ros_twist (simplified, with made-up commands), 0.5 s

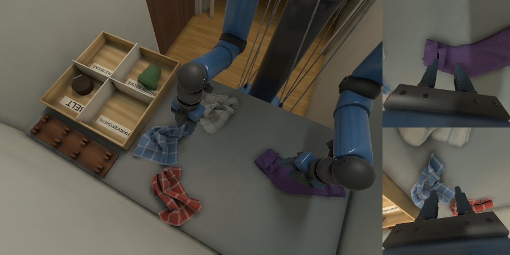R 442 -274 116, 24 -5 -97, 23 97 1, 39. L 443 97 69, -14 -26 -96, 44 85 -30, 38. Base. Camera 660 -139 731, -33 -17 -93, -36 93 -4

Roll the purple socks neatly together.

right_twist: {linear: {x: 0.000, y: 0.000, z: 0.000}, angular: {x: 0.00, y: 0.00, z: 0.00}}
right_gripper: {position: 0.039}
left_twist: {linear: {x: -0.043, y: -0.087, z: -0.010}, angular: {x: 0.37, y: -0.21, z: -0.01}}
left_gripper: {position: 0.041}
cmd_vel: {linear: {x: 0.000, y: 0.000}, angular: {z: 0.000}}
